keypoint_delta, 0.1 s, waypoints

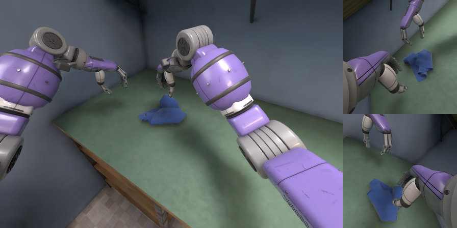R -20 282 454, -4 100 5, -53 -6 84, 44, tips 15 17 124, 21 76 125, 4 76 125, -13 77 122. L -214 282 466, 13 99 9, -78 16 -60, 44, tips 15 -18 124, 21 -76 125, 4 -76 125, -12 -77 121. Base. Head 5 42. Camera 447, 0 67 74, 100 0 0

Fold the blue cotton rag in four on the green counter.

R500518499502501498498499506t500500500i500501500m500500500r500500500 L500519498497500503504497508t500500500i500500500m500500500r500501500 B500499500 E501500
